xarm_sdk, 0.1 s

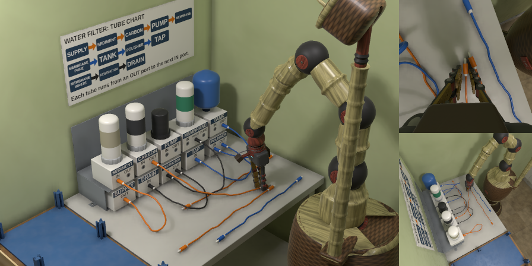R 415 -113 23, -8 -15 -99, -86 51 0, 20. Camera -545 1661 1418, 50 -70 -50, -81 -58 0
arm.set_servo_cartesian([414.7, -112.8, 23.2, -179.9, -9.7, -120.5])
arm.set_gripper_position(129)

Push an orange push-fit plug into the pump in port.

arm.set_servo_cartesian([414.7, -113.2, 19.9, -180.1, -9.9, -120.4])
arm.set_gripper_position(1)
